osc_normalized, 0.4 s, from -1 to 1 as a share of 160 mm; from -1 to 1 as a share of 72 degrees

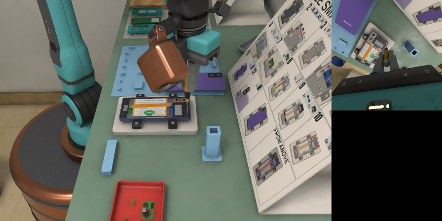R 516 -209 981, 0 0 -100, 95 -30 0, 15. Camera 679 -702 1364, -30 69 -66, 93 37 -3

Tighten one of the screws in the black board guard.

[0.012, 0.011, -0.002, -0.002, 0.004, 0.647, 1.00]
